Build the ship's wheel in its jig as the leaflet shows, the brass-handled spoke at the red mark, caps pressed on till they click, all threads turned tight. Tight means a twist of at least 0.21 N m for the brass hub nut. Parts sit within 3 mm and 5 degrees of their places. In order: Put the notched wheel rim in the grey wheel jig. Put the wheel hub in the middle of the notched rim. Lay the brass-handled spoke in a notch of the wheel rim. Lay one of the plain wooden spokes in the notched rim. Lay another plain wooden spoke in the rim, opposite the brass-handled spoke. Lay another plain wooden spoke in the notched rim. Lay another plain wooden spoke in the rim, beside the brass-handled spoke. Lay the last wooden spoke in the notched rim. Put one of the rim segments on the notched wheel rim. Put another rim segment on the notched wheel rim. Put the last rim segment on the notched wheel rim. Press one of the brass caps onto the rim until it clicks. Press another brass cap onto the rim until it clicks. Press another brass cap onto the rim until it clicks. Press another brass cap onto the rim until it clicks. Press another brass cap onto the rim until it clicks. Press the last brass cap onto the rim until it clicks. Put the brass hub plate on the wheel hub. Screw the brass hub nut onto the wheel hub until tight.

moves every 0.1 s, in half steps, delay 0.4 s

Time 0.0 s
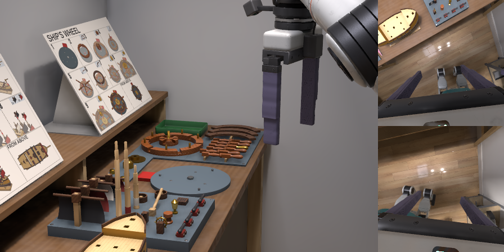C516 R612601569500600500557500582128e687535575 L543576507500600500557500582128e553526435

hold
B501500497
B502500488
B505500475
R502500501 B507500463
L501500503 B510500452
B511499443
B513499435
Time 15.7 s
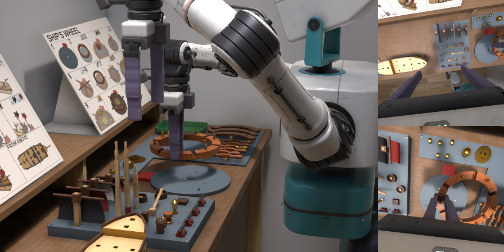C516 R493629630500600500527500596021e532577695 L480576547500600501526499597128e522535491

R500528496 L500498500
R500516500
L500500500
R499502502
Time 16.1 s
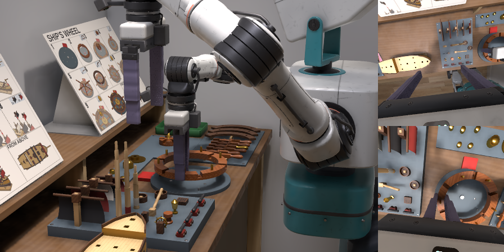C516 R496638615500600500527500596021e525581684 L480576542500600500526500597128e523538488

hold
hold
hold
hold
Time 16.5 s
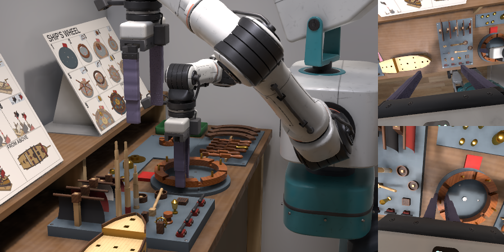C516 R496640615500600500527500596021e525582684 L480576542500600500526500597128e523538488

hold
R500504500
R500508500
R500508500
R500506500
R500508500
R500508500
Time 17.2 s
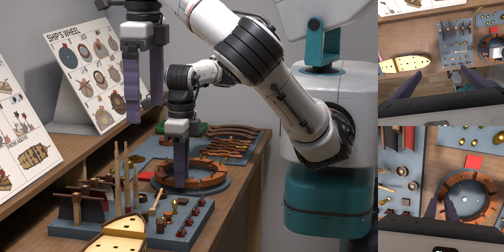C516 R496641615500600500527500596021e525582684 L480576542500600500526500597128e523538488

R500506500
R500504500
hold
hold
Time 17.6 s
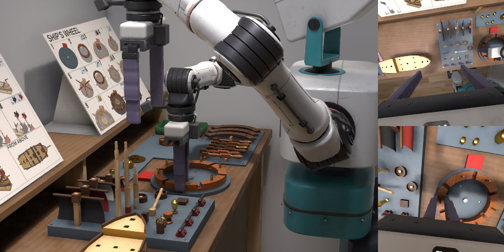C516 R496643615500600500527500596021e525583684 L480576542500600500526500597128e523538488

R500502500500500500511
hold
hold
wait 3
R502490501
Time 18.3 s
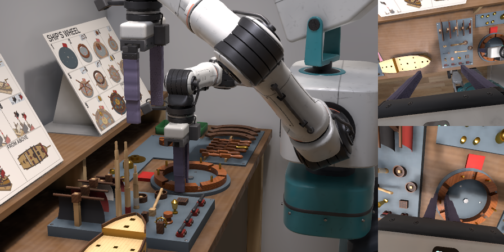C516 R496644615500600500527500596021e525584684 L480576542500600500526500597128e523538488

R502474501
R498456504
R498444508
R496448532500504500540
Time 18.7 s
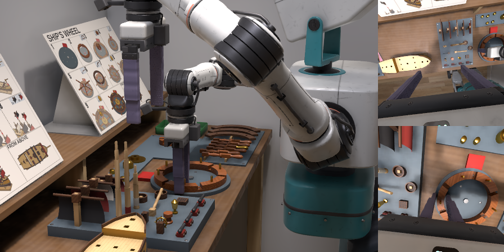C516 R496644615500600500527500596032e525584684 L480576542500600500526500597128e523538488

R491462566500510500540
R490478593500516500540
R489490608500522500540
R488498614501526498540
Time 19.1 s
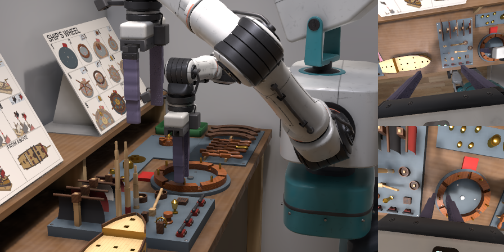C516 R496635616500600500527500596032e526580684 L480576542500600500526500597128e523538488

R487500616501528498500e552502558
R487500616502528501500e556502556
R488500617502528501500e554500548
R488500617501528498500
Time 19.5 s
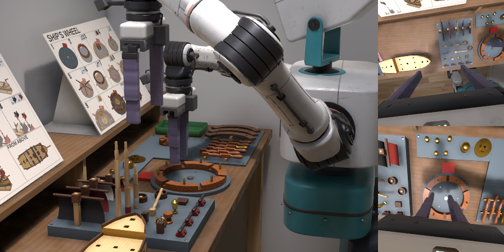C516 R494630634499600500538501592055e534578696 L480576542500600500526500597128e523538488

R487500616501526498500
R488500614502526501500
R488500614502528501500
R487500616502528501500
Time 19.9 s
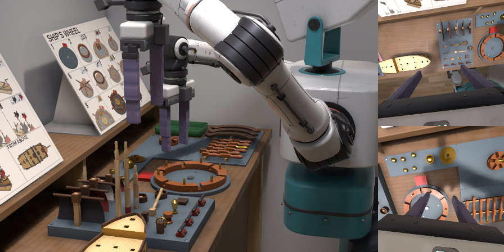C516 R491630660500600500557501582073e546579709 L480576542500600500526500597128e523538488

R487502616502526501500
R488504605502522501500
R490506593503514499500
R491512570503508499500
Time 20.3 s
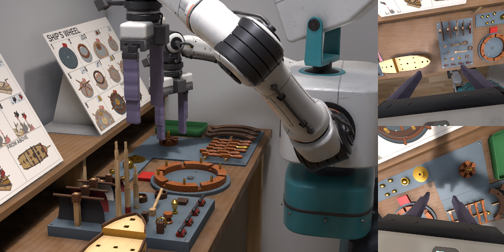C516 R488629688500600499574500567073e556580716 L480576542500600500526500597128e523538488

R494516545
R496516523
R498512508
R498508499
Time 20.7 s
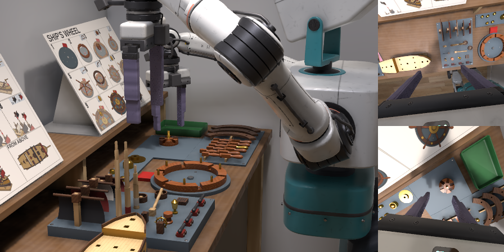C516 R486630709500600499583500556073e558581717 L480576542500600500526500597128e523538488

R499504497
R500502500
hold
hold
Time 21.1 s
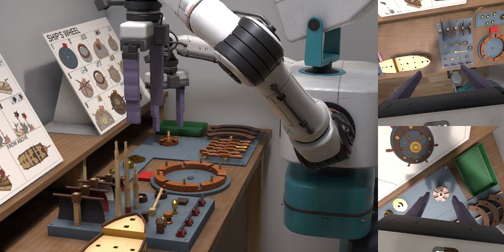C516 R485634715500600500583500555073e558582717 L480576542500600500526500597128e523538488

hold
R502510501499500502500
R504522502
R502532501
R500534500
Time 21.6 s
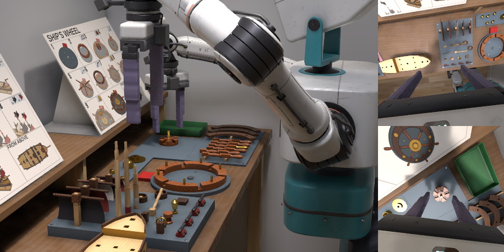C516 R485634715500600500583500555073e558582717 L480576542500600500526500597128e523538488

R500530500
R500526500
R501518498
R500510500
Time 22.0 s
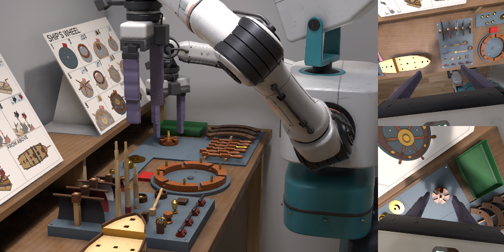C516 R485640715500600500583500555073e560585718 L480576542500600500526500597128e523538488

R500504500
hold
R500500500500500500460
R500500500500500500460
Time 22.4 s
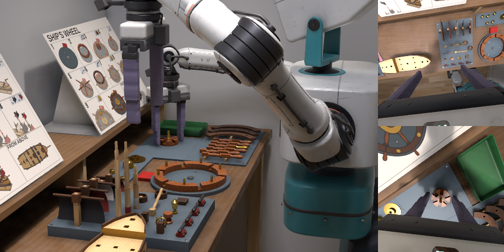C516 R485644715499600500583500555073e560586718 L480576542500600500526500597128e523538488

R500500500500500500460
hold
R500500500500500500460
R500500500500500500490
R500500500500500500490
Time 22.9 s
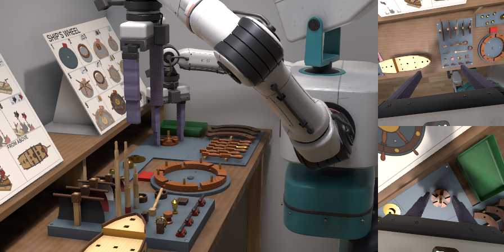C516 R485644715499600500583500555059e560586718 L480576542500600500526500597128e523538488

R500500500500500500490
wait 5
R500482500
R501460498
R499442497
R501436494
R506448469501502498500e496474495
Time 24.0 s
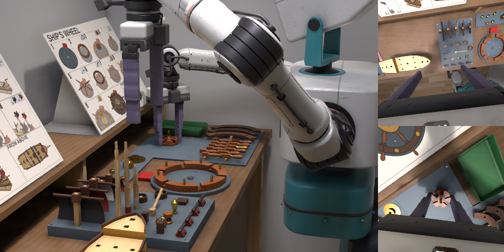C516 R485644715500600500583500555059e560586718 L480576542500600500526500597128e523538488

R513466439501506498500e501480498
R518482409498510499500
R522492393498512499500
R524498385498514499500
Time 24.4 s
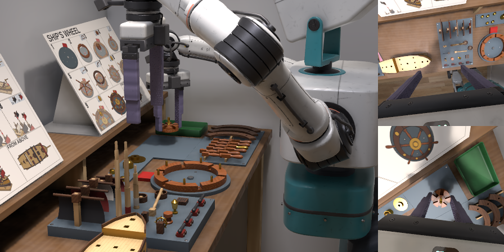C516 R486632714499600500584501555059e559582718 L480576542500600500526500597128e523538488

R523500383498516499500
R524502381498516499500
R524502381498514499500
R523500383498514499500
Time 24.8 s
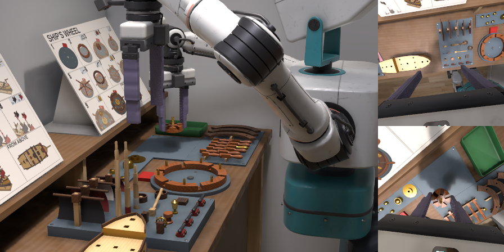C516 R490628690499600501588500547059e558580717 L480576542500600500526500597128e523538488

R523500383496516498500e455486466
R521504382498516499500 Le506494501
R521510386498514499500
R520526406498512499500
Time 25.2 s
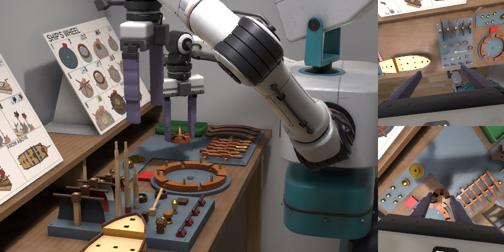C516 R495628668499600501593500538059e553579714 L480576542500600500526500597128e523538488

R514542428498508499500
R507544458
R503538481
R503526495
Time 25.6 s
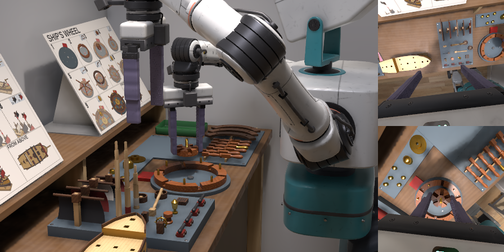C516 R499630643500600501596500527059e542577705 L480576542500600500526500597128e523537488

R500514500499500502500
R499506502
R500504500
hold
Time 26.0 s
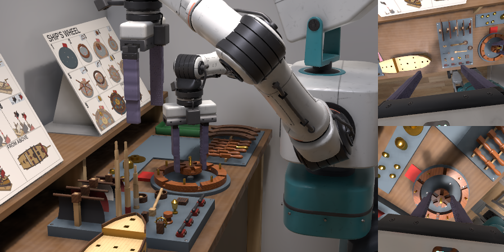C516 R501639635501600500597499525059e537580700 L480576542500600500526500597128e523537488

hold
hold
hold
hold
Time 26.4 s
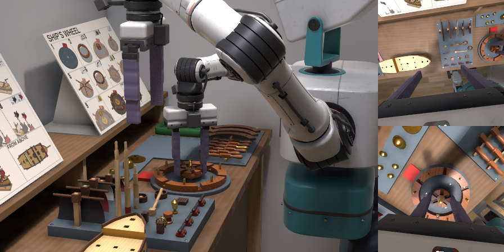C516 R501640635500600500597500525059e537581701 L480576542500600500526500597128e523537488

R499502502
R497506501
R499508502
R500508500
R500508500
R500508500
R500508500
R500508500
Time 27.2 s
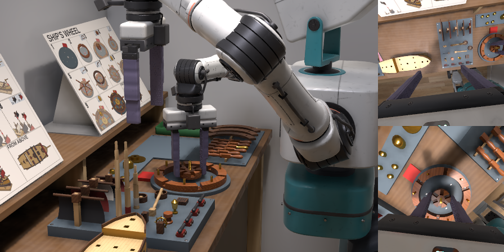C516 R501642635500600500597500525059e537582701 L480576542500600500526500597128e523537488

hold
hold
R500502500500500500514
hold
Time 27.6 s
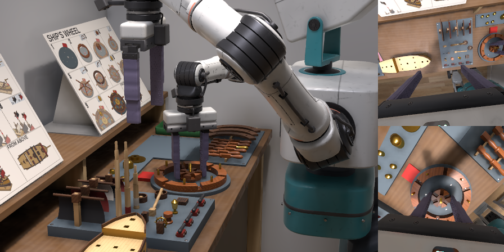C516 R501643635500600500597500525059e537583701 L480576542500600500526500597128e523537488

hold
L500500500
hold
hold
R500488500
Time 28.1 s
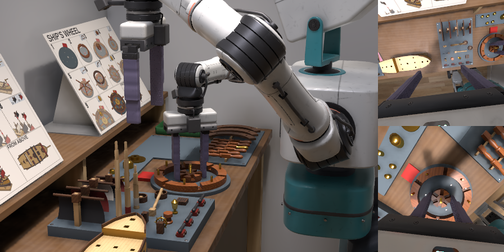C516 R501644635500600500597500525071e537583701 L480576542500600500526500597128e523537488

R500470500
R500454504
R503446511501498498500
R513450535501486498460
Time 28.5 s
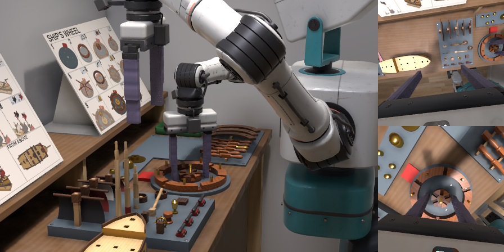C516 R501643635500600500597500525073e537583701 L480576542500600500526500597128e523537488

R525464566500468500460
R536480593500454500460
R542494607500444500500
R541500612501438498460e596510562
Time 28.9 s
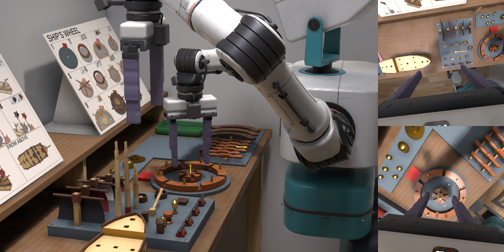C516 R502632639500600500596500529073e539578702 L480576542500600500526500597128e523537488

R541500612501436498473
R541500612501436498500
R541502612503436499500
R538504605503444499500
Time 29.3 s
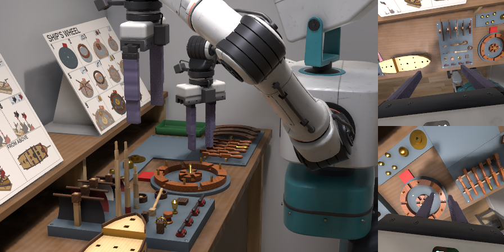C516 R509630658499600500580501560034e552580713 L480576542500600500526500597128e523537488

R534510592501456498500
R526516569501472498500
R515520543503488499500
R507518520502496501500
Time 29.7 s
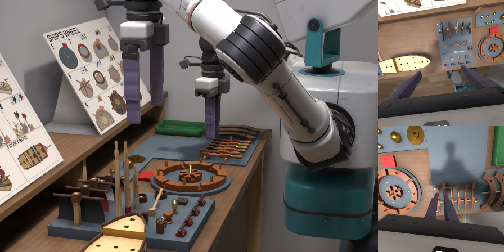C516 R519630682500600500544501590018e575583724 L480576542500600500526500597128e523537488

R503514506
R501510503
hold
R498502499
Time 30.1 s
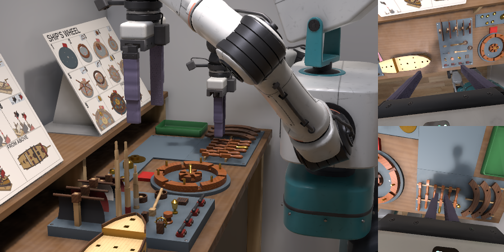C516 R523633695500600500528500596018e588585726 L480576542500600500526500597128e523537488

hold
hold
hold
R500508500
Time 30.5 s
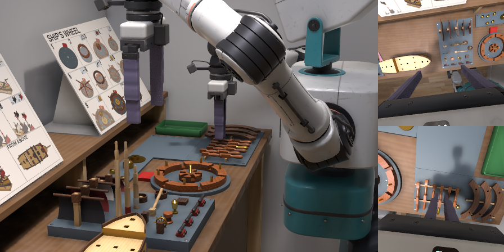C516 R524635695500600500527500596018e590586726 L480576542500600500526500597128e523537488

R503518499
R503524499
R500526500
R500524500
R500520500
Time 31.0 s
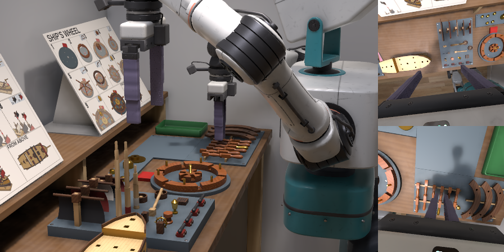C516 R524637695500600500527500596018e590586726 L480576542500600500526500597128e523537488

R500514500
R500508500
hold
hold
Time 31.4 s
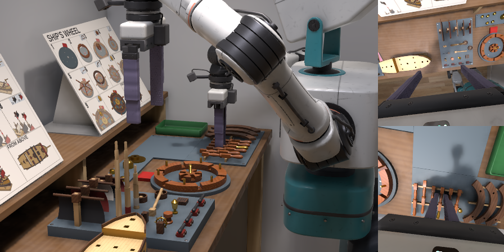C516 R524642695500600500527500596018e591588726 L480576542500600500526500597128e523537488

R500500500500500500482
hold
hold
hold
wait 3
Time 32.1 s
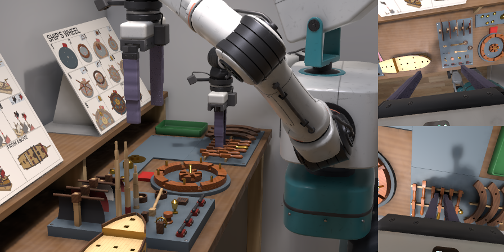C516 R524643695500600500527500596018e591588726 L480576542500600500526500597128e523537488

hold
R500482500
R499462497501504498500
R490446485503520499500e470484497
R481442472504540497500e450480495
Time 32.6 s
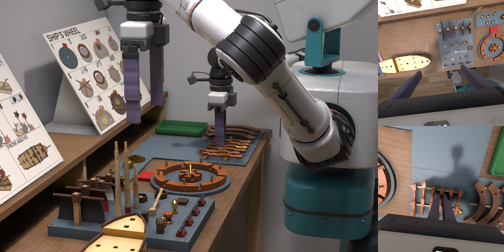C516 R524643695500600500527500596009e591588726 L480576542500600500526500597128e523537488

R474456456505566496500e432478490
R470476447505588496500
R469488444506598494500
R467494443504600493500e430476478
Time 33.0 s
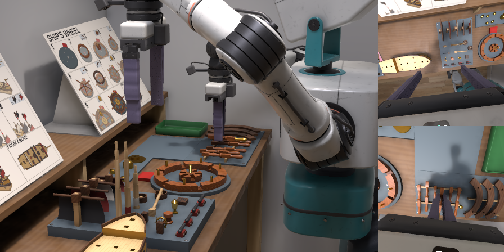C516 R522634693500600501538499593009e588586726 L480576542500600500526500597128e523537488

R466498441504602493500e438466475
R467500439501602494500
R467500439499600493500
R467500439498600492500
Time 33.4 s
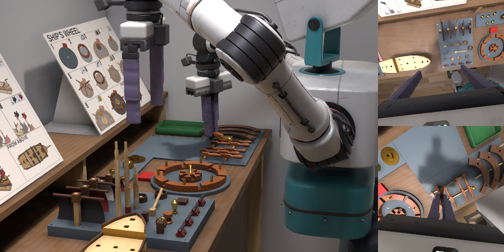C516 R516629682506600503586493550009e572582723 L480576542500600500526500597128e523537488

R466500438497600494500
R466500438496600495500
R464500437494602494500e479488484
R461500438493602496500
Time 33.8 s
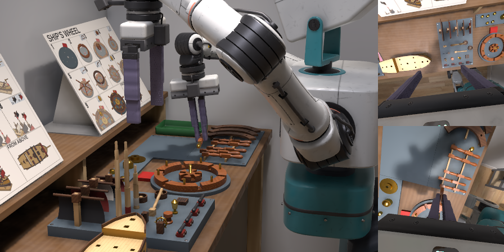C516 R508629667514599496594486468009e556577716 L480576542500600500526500597128e523537488

R461502438492600498500
R461506438491598500500
R460516439493590501500e486508492
R461526447493576501500
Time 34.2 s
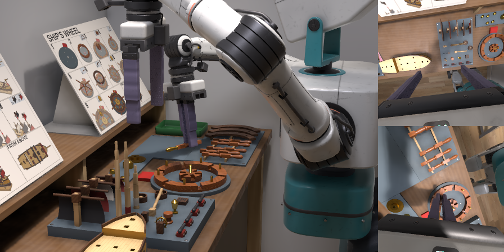C516 R501629655511598484553481417009e552576712 L480576542500600500526500597128e523537488

R475534463496546500500
R489534483497518501500
R497524494499504502500
R500514500
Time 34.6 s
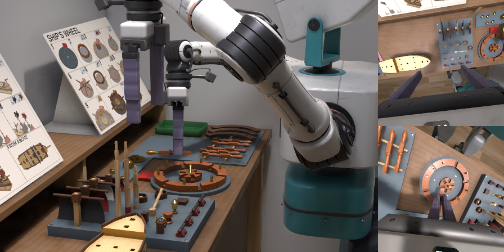C516 R492632641497597476488476404009e548575710 L480576542500600500526500597128e523537488

R500508500
hold
hold
hold
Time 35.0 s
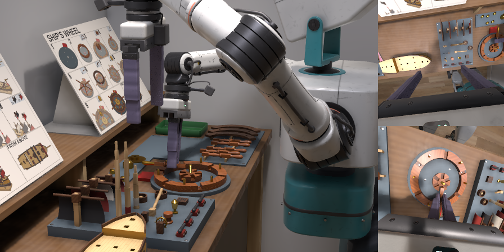C516 R490638638493597475474474407009e546578709 L480576542500600500526500597128e523537488

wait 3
R500504500500502500500
R500510500500504500500
R500510500
R501508503
R501506503
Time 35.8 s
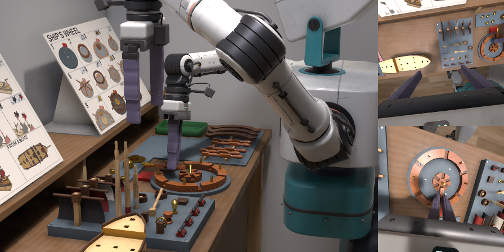C516 R490639638493597475474474407009e546579709 L480576542500600500526500597128e523537488

R501504503
R501502503505500498500
R501504503511500497500
R500506500518500496500
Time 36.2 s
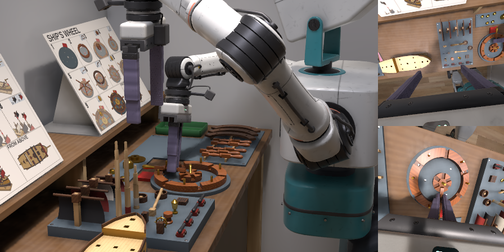C516 R490641638493597475473474407009e546579709 L480576542500600500526500597128e523537488

R500506500522500494500
R500508500522500494500
R500508500521500495500
R500506500515500497500
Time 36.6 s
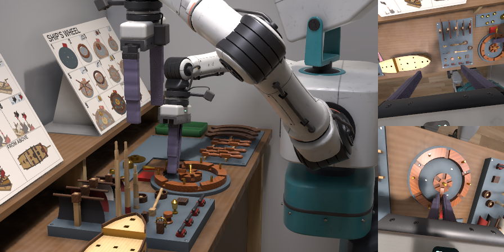C516 R490641638494598480472480406009e545579708 L480576542500600500526500597128e523537488

R500504500511500497500
R500502500505500498500
hold
hold
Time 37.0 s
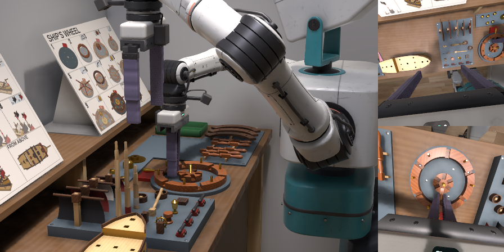C516 R490643638498600496472496404009e538575701 L480576542500600500526500597128e523537488

R500502500500500500510
hold
hold
hold
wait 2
